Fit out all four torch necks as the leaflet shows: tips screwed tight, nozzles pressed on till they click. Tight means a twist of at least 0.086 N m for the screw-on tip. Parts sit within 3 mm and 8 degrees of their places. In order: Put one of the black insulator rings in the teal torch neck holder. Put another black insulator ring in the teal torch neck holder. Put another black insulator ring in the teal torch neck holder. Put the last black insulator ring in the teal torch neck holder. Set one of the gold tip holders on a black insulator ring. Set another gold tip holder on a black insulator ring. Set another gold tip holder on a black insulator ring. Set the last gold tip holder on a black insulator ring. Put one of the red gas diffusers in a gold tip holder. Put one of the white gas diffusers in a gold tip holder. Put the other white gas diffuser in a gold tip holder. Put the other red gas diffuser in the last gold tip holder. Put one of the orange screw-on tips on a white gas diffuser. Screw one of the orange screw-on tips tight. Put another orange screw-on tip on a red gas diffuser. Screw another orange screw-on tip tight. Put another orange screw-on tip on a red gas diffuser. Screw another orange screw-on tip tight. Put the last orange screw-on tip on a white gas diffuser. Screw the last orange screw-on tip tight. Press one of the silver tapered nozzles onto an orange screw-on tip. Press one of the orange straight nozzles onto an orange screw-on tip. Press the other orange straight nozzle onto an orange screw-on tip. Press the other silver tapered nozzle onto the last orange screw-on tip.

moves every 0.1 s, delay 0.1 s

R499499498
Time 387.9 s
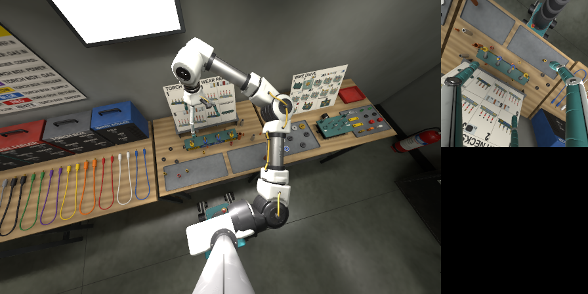C566 R473652356500600500404500471175t500404700i583548700m417548700e552615341

Rt500506500i495497500m505497500
R499499498500498500500t500512500i490494500m510494500e503496498
Rt500512500i490494500m510494500
Rt500511500i491495500m509495500
Rt500511500i490495500m510495500
Rt500511500i491495500m509495500
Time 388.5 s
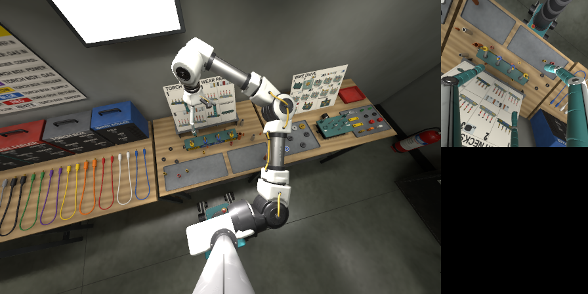C566 R473652356500600500405500469142t500423700i567539700m433539700e553614340

Rt500511500i491495500m509495500
Rt500511500i491494500m509494500
Rt500511500i491494500m509494500
Rt500511500i490494500m510494500
R499498498t500511500i490495500m510495500
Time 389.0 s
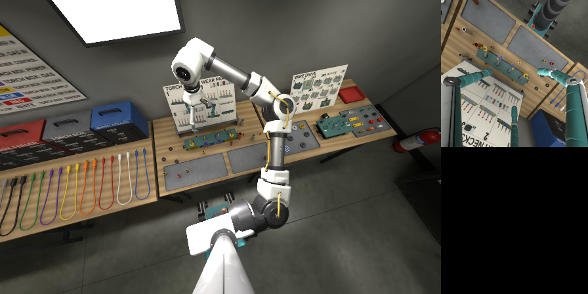C566 R473652356500600500405500469110t500440700i554531700m446531700e553614340

Rt500511500i490495500m510495500
R499498497t500512500i490494500m510494500
Rt500512500i490494500m510494500
Rt500512500i490494500m510494500
Rt500512500i489494500m511494500
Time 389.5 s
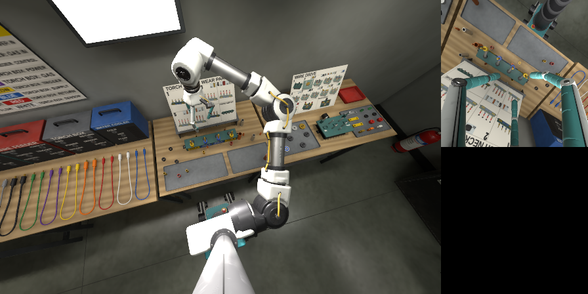C566 R473652356500600500405500469068t500462700i536521700m464521700e553614340

Rt500511500i489494500m511494500
Rt500506500i495497500m505497500
Rt500503500i495497500m505497500 B495507499
Rt500507498i492495498m508495498 B487519496
Rt500501500i498499500m502499500 B480530494
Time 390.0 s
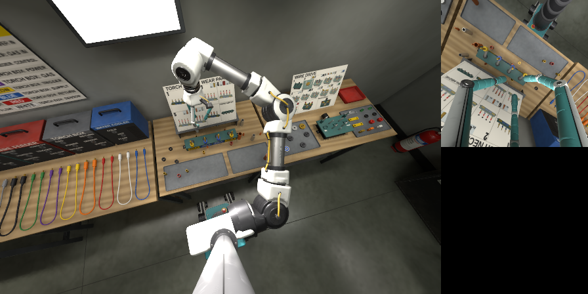C566 R472652355500600499405499470044t500473700i525514700m475514700e550614337

Rt500498500 B478532494
B482526495
B491513497
hold
hold
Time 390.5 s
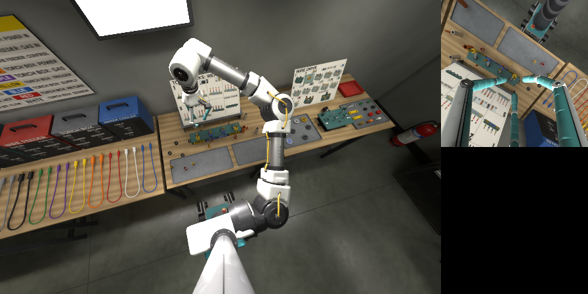C566 R474651356501600500405501469042t500472699i524514700m476514700e557614342

hold
R503498498
hold
hold
hold
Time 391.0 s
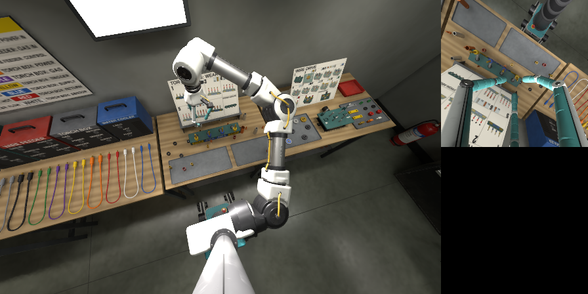C566 R473652356500600500405500469043t500472699i524514700m476514700e552614340

hold
hold
hold
hold
R499500498
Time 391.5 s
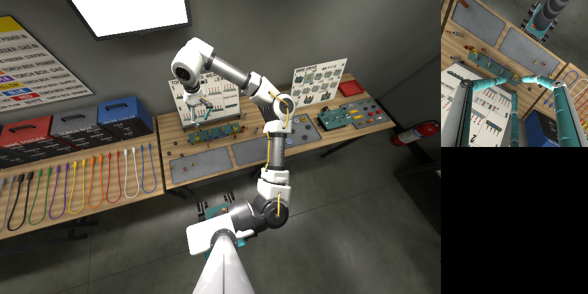C566 R473652356500600500405500469043t500472699i524514700m476514700e553614340

Re502499501
hold
Re504493500
Re505492500
R499500499e506488499
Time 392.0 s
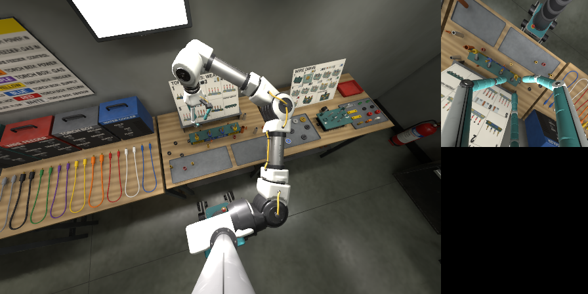C566 R472656358500600500405500469043t500472699i524514700m476514700e553616343

Re506489500
Re506488500
Re506488500
Re506488500
R500499498e505489501
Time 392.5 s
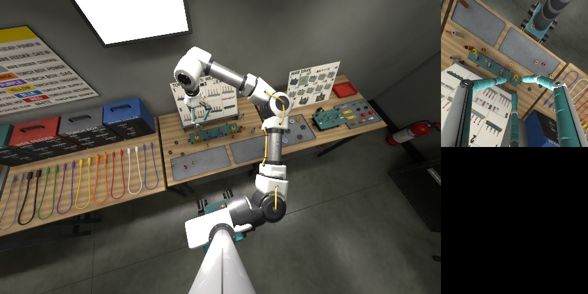C566 R470666364500600500405500469043t500472699i524514700m476514700e553620348

R499498499e505488501
R499498498e505489501
Re504491501
hold
R499498499
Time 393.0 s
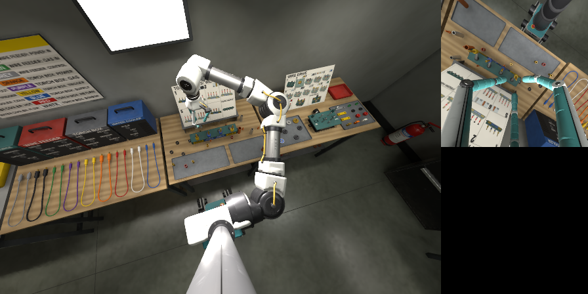C566 R469675367500600500405500469043t500472699i524514700m476514700e553624352

hold
R499498498
hold
hold
hold
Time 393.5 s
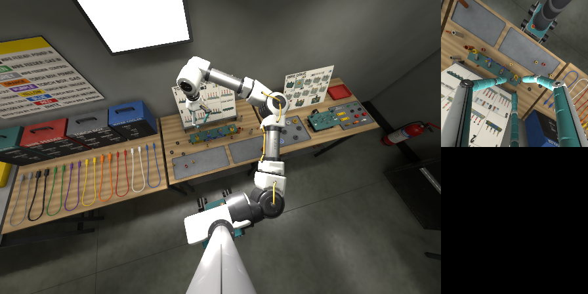C566 R469675367500600500405500469043t500472699i524514700m476514700e553625352

R496502497t500501500i499499500m501499500e500498500
R491507495500499500500e498495499
R485519493500497500500e493496500
R479531491500496500500e489506503
R475543490500495500500e485516506
R472551489500493500500e481521507
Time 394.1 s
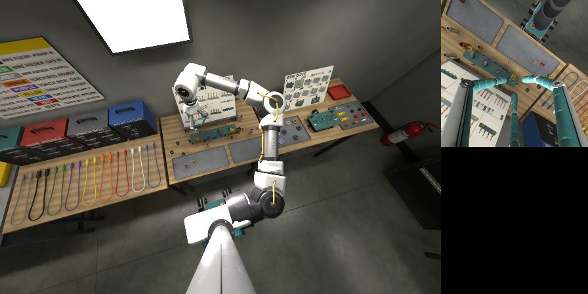C566 R463685365500600499406500466040t500473699i523513700m477513700e549626353

R471555488501492500500e479524507
R470556487501491500500
R471557487501490501500
R471557488500490501500
R472557488500490501500
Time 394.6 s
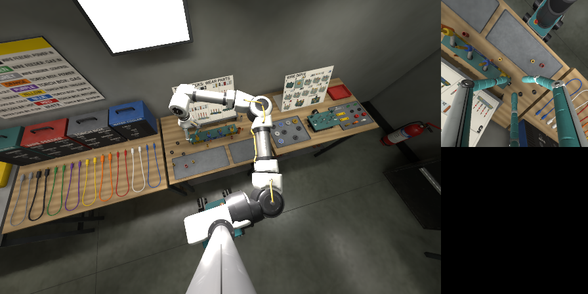C566 R451709361500600500411500454040t500473699i523513700m477513700e539636355

R471557488500489500500e474537502
R472557488500489500500e474539501
R472557488501490500500e473537499
R472557489501490501500e472534497
R472557489501491501500
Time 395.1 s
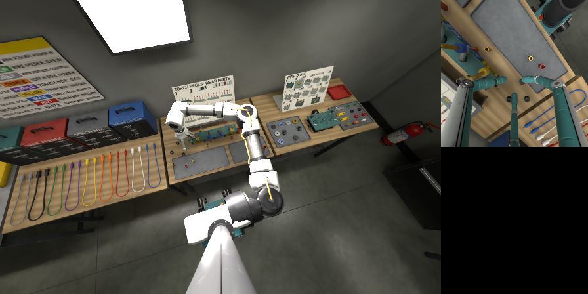C566 R440734357501600500419500441040t500473699i523513700m477513700e527651355

R474556489501492501500
R476553489500493500500
R479546490500494500500
R483538492501495500500
R488528494501497501500
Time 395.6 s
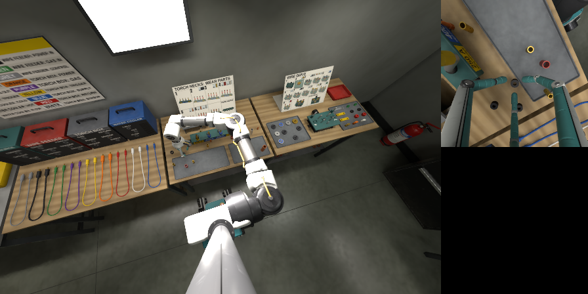C566 R430755353501600500426500433040t500473699i523513700m477513700e517663352

R492518496
R495510497
hold
hold
R500499499
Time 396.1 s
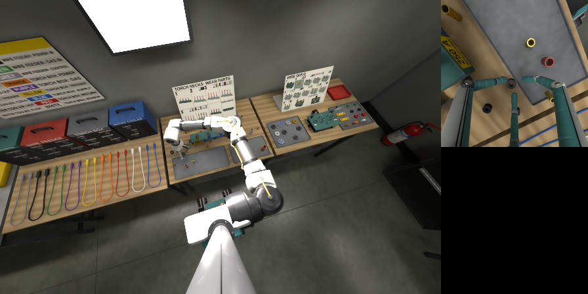C566 R428760353500600500427500432040t500473699i523513700m477513700e515666351

hold
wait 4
R498503501
R497506503
R497510503
R498512502
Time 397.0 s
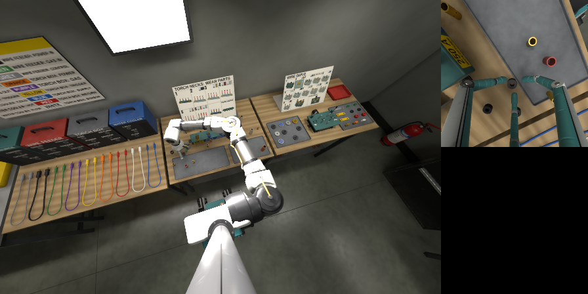C566 R428762354500600500427500432040t500473699i523513700m477513700e514667351

R499511500
R499509499t500502500i497498500m503498500
R499505499500499500500t500504500i495497500m505497500
Rt500504500i495497500m505497500
R500501499t500504500i495497500m505497500
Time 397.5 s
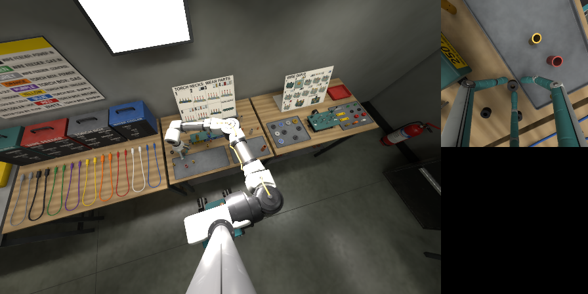C566 R427766354500600500427500432031t500477699i518510700m481510700e513670351

Rt500504500i495497500m505497500
Rt500504500i495497500m505497500
Rt500499500i495497500m501500499
Rt500503499i496498499m505497498
Rt500507498i492496497m511494496
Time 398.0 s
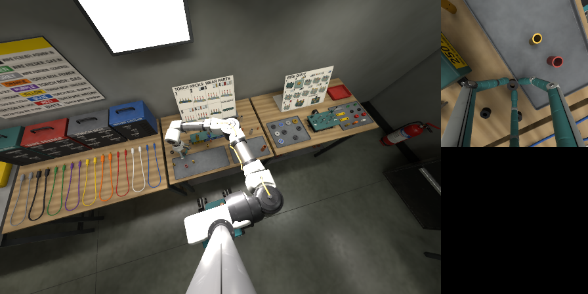C566 R427766354500600500427500432024t500479699i514508700m484509700e513670351

R499497500t500512497i487493495m515491495
R500491499t500508497i491495496m510493496
R502483500t500507498m509492496
R506474501t500508498i490494496m510491496
R513467504t500507498i496498499m508490497
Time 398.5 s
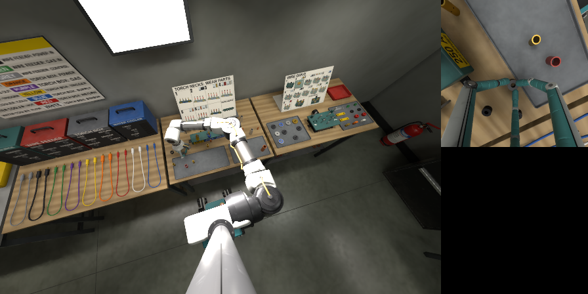C566 R428762354500600500427500432018t500481699i509505697m486510699e515667351

R521459508
R528453511
R534449514t500508498m509489496
R538449515
R540450517
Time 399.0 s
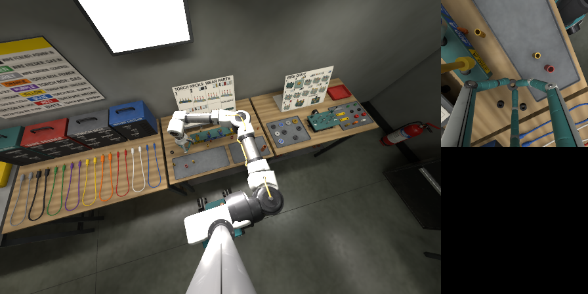C566 R440743359499600500427500432018t500481699i508505698m486509700e528657356

R542453518t500509497i495497498m510488495
R543455519
R545458521t500510497m510487495
R548462522i495497498
R549468524m511487495
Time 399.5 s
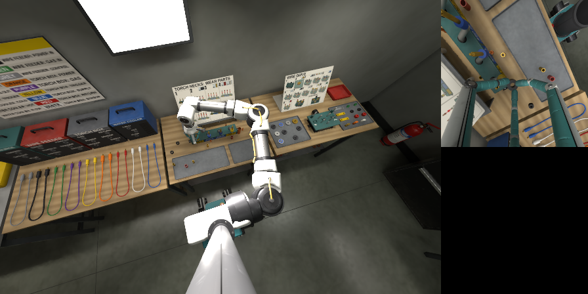C566 R461724369499600500427500432018t500480699i508505697m485508700e547647356

R549475526i494496498
R544484526
R537494525e529497496
R525502521e518499498
R514507516
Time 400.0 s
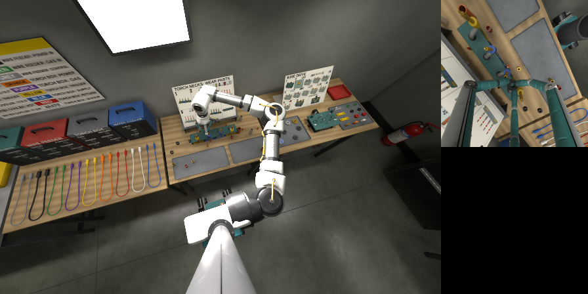C566 R476719378499600500427499432018t500480699i508504698m485508700e561645354

R505507509
R501504504
hold
hold
Ri495496497m511486494
hold
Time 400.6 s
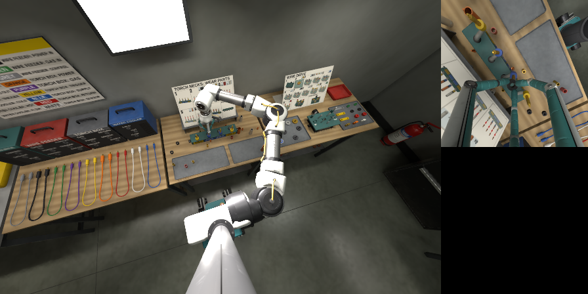C566 R477721381500600500427500432018t500480699i508504698m485508700e562645354

hold
Ri496497498
hold
R500499499
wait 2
R499503497501500499500
R499507496501500498500
R498510496
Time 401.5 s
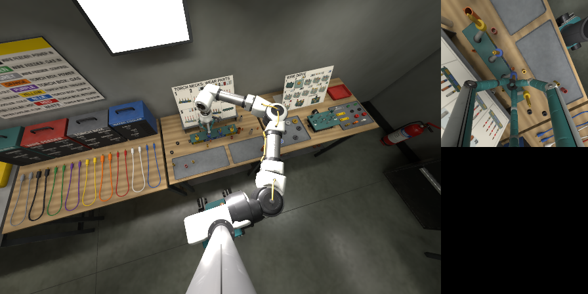C566 R477722381500600500427500432018t500480699i508504697m485508699e562645354

R499510497501500499500
R499510498i497496499m512487495
R499511498
R499516498
R500521499
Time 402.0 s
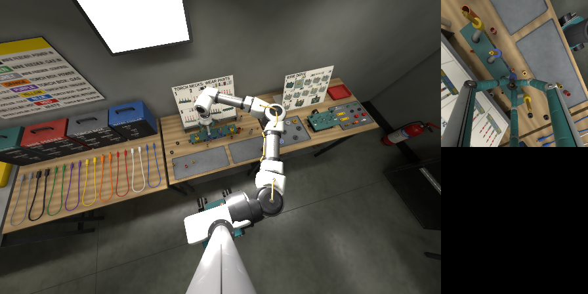C566 R477727381501600501427502432018t500480699i508504697m485508699e561647355

R500523500
R501525500i492497498m514492495
R501528501
R501528501
R501527502
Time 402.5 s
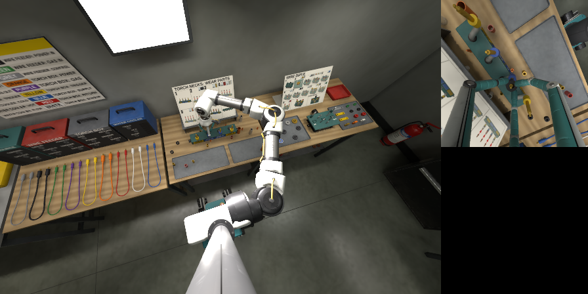C566 R476730383501600502427502432018t500478699i508502691m486508699e560649357

hold
hold
hold
hold
R499516506
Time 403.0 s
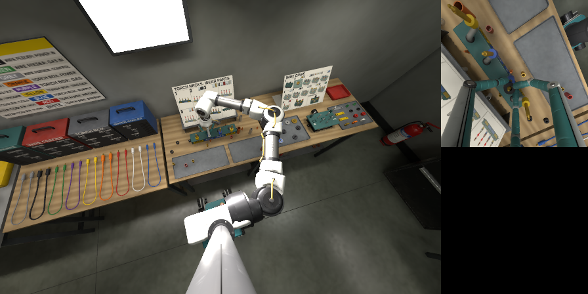C566 R476731382501600502427502432013t500479699i504501687m491509698e560650358

R500510507499500500500
R500504507
R500500507499500501500
R499500506
hold
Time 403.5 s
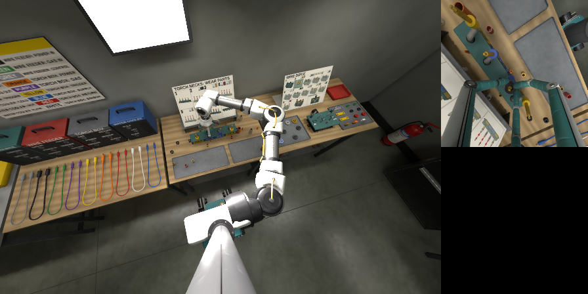C566 R477730381501600500427500432013t500480699i504503692m491512699e561650356

hold
hold
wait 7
Rt500505499i498498501m504493498
Rt500501500i500500501m500500499
Rt500499500i501500500m499500500
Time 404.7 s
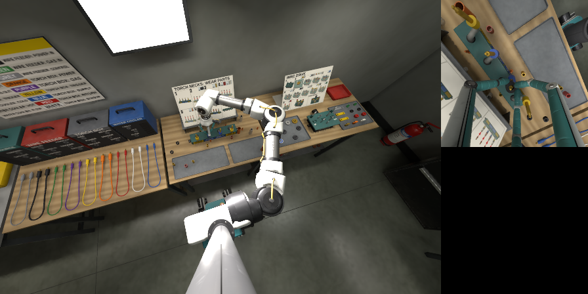C566 R477729381500600500427500432016t500479699i506504693m492514699e561649356

Rt500498500i501500500m498500500
Rt500498500i500500501m497500501
Rt500497500i500501501m496500500
Rt500496500i508505504m488502500
Rt500498500i513508507m489500500
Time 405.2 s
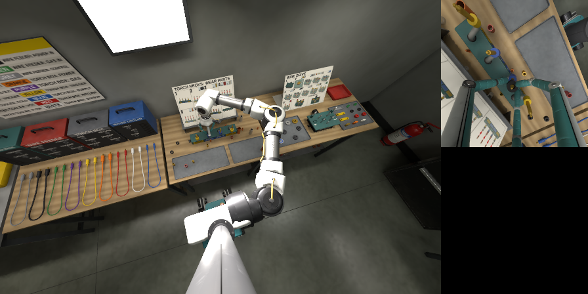C566 R477729381500600500427500432024t500475699i509505692m486515699e562649355

Ri516510508m493499500
Ri514508506m498498500
Ri503501501
Ri498498499m499499500
hold
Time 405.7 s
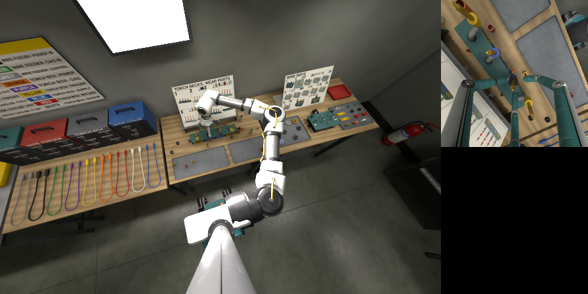C566 R477731381500600500427500432039t500474699i523513700m478513699e562650354

hold
R499491499t500498500i501500500m498501500
R498483498
R490471496
R481465493
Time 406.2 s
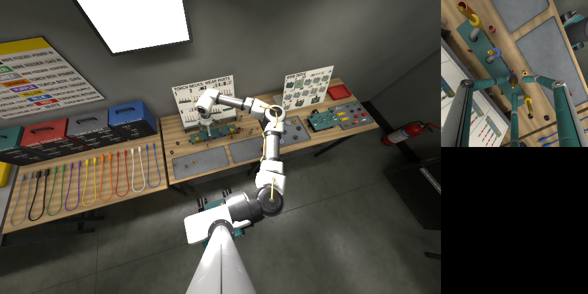C566 R476725380500600500427500432042t500473699i524513699m476514699e561648354

R464467488
R450477483
R440492480
R436505479
R437516479e443506500
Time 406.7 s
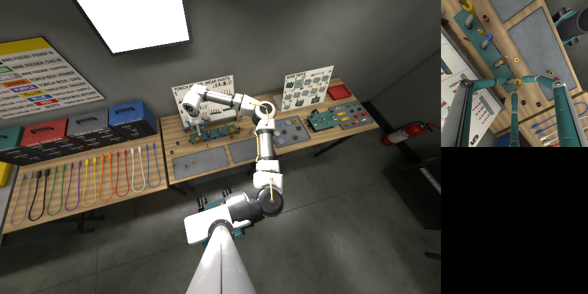C566 R455719374501600500427500432042t500473699i524513699m476514699e544644356

R439523480
R441528481
R443533481
R445537482
R447539482
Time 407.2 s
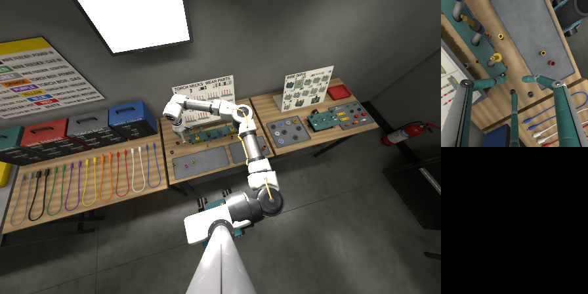C566 R431733367501600500427501432042t500473699i524513699m476514699e520650354

R448541482
R450543483
R453544484
R457544486
R463540487
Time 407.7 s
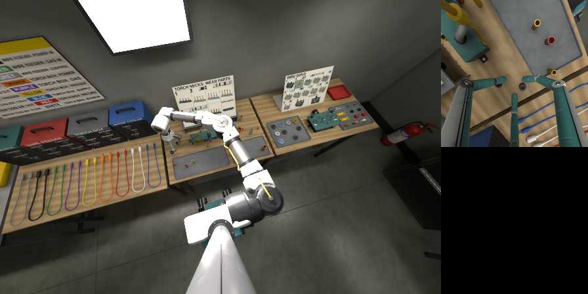C566 R411751361501600500427500432042t500473699i524513699m476514699e499661346

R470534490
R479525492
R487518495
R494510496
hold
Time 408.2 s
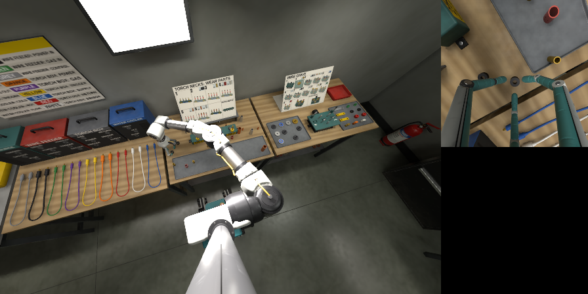C566 R405760359501600500427501432042t500473699i524513699m476514699e489668339

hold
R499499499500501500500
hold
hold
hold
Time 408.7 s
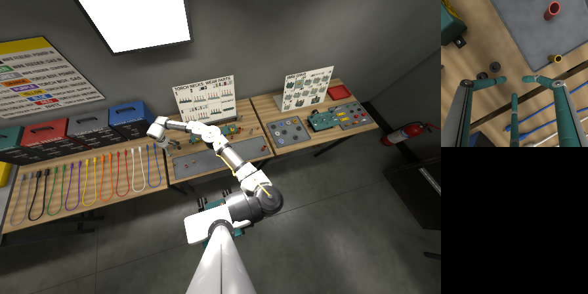C566 R404761359500600500426500432042t500473699i524513699m476514699e489669339

hold
hold
hold
R503494501
R508489504
R518488511
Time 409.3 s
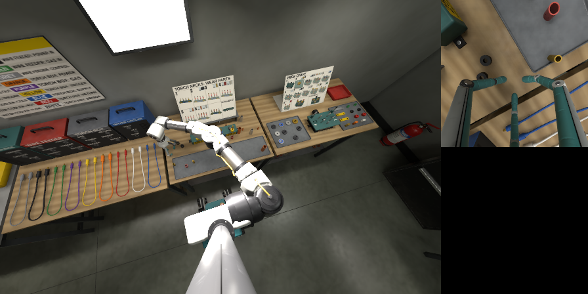C566 R406759360500600500426500432042t500473699i524513699m476514699e490668339

R528493518
R533503522
R532512521
R523518514500499500500
R514521507
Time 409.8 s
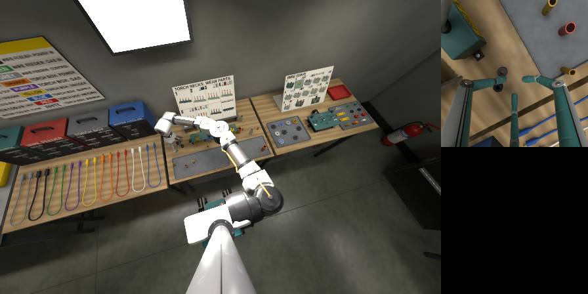C566 R417762368500600500427500432042t500473699i524513699m476514699e501668346

R506518502
R501514500t500502500i498499500m502499500
R500509499t500504500i496498500m504498500
R499509499t500503501i496498500
Ri496498500m504498500
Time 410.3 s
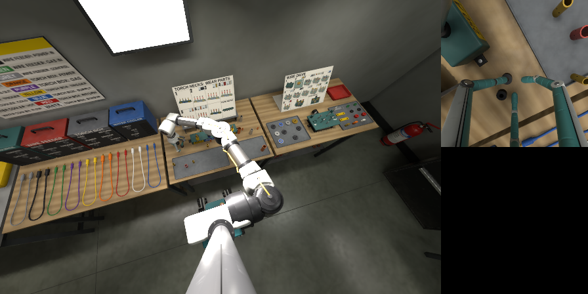C566 R417765370500600501427501432035t500475698i520511699m479512699e500670346

Rt500502501i496498500m503498500
R498509498t500502501i496498500m503498500
Ri496498500m503498500
Ri496498500m503498500
Rt500502501i496498500m503498500
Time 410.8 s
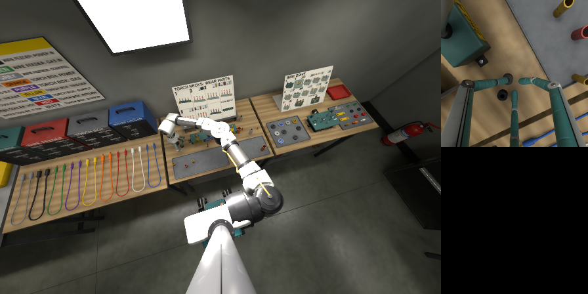C566 R417765370501600502427502432025t500477698i513508699m485509699e499670346

Ri496498500m503498500
Ri496498500m503498500
Rt500496501i496498500m503498500
Ri496498500m503498500
Rt500496501i496498500m503498500
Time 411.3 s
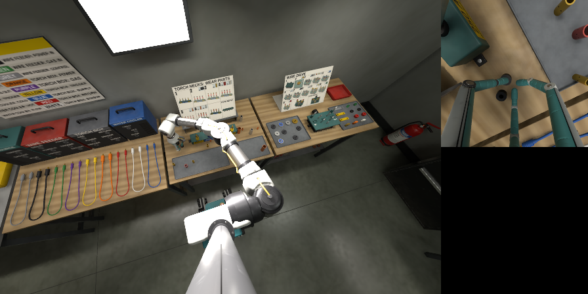C566 R417766369501600501427501432016t500477698i507504699m490506699e500671345

Ri496498500m503498500
Ri496498500m503498500
Ri497498500m503498500
Rm504498500
Rm504498500
Rm505498500
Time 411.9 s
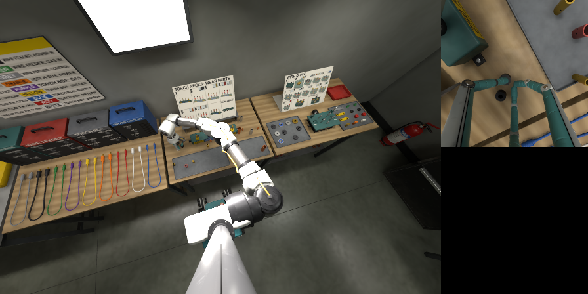C566 R417766369500600501427501432010t500477698i505501700m494503700e500671346

hold
Ri504503500m498502500
Rt500496501i513509500m488508500
Ri517511499m483510499
Rt500495501i514508499m486508499
Rt500495502i507504500
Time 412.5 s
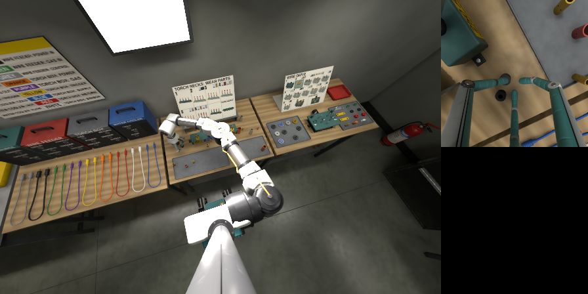C566 R417766369500600501427501432037t500477698i522513699m478513699e501671346

Rt500494502
Rt500493502
Rt500493502
Rt500492502
Rt500492503
Rt500492503
Rt500491503
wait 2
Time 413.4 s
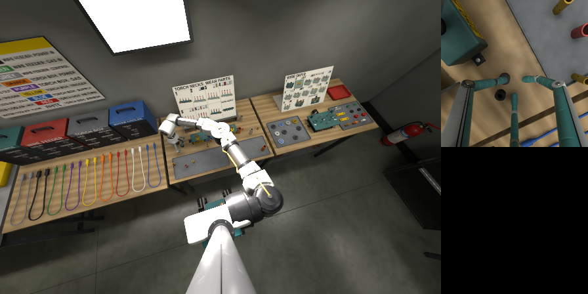C566 R417766369500600501427501432040t500474700i523513700m477514699e501671346

R501500500t500492502
R501495500t500491502
R501489500t500492501
R501485500
R500484499t500501499
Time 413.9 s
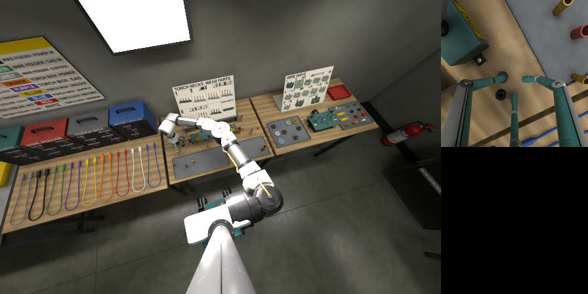C566 R418764369500600501427501432046t500466701i523513700m477514699e502669346

R500488498t500506499
R499492498t500507499
hold
hold
hold
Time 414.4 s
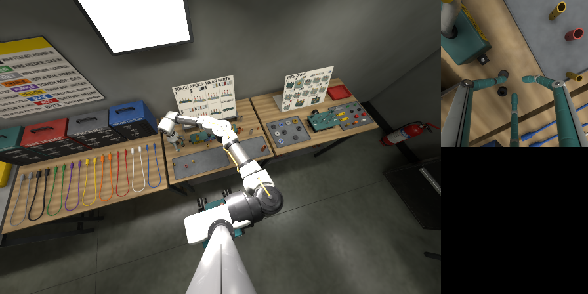C566 R418760369500600500427500432041t500473700i523513700m477514699e502668346

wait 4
R502494498500498500500
R506490499500494500500
R513488501500488500500
R519493505500482500500
R518504510500479500500
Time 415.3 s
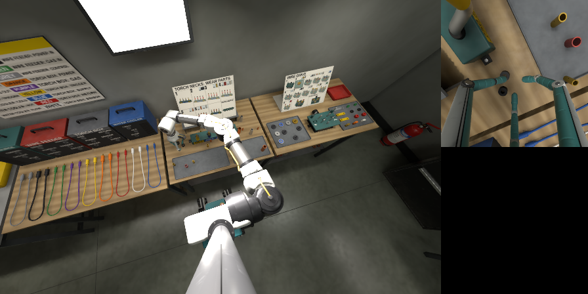C566 R421758369500600500435500424041t500473700i523513700m477514699e506666349

R512515514500478500500
R505521512500483500500
R501521509500489499500
R499516504
R499512501t500504500i497499500m502499500
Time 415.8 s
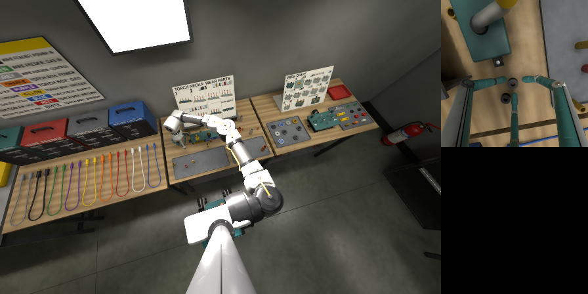C566 R424765374500600500454500411041t500473700i523513700m477514699e507670348

R500507500t500506500i495498500m504498500
R500504499t500506500i495497500
Rt500506500i496497500m504498501
R500500499t500506500i496497500m503498501
Rt500506500i496497500m504497500
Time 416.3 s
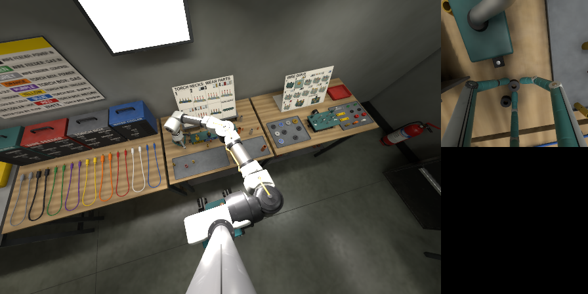C566 R424767374500600500454500411025t500483700i516509700m482511700e506671348

Rt500506500i495498500m505497500
Rt500502499i499500499m502499499
Rt500505497i494496497m507495497
R500497499500499500500t500509496i489493495m513492495
R500490499t500512496i486491495m516490494
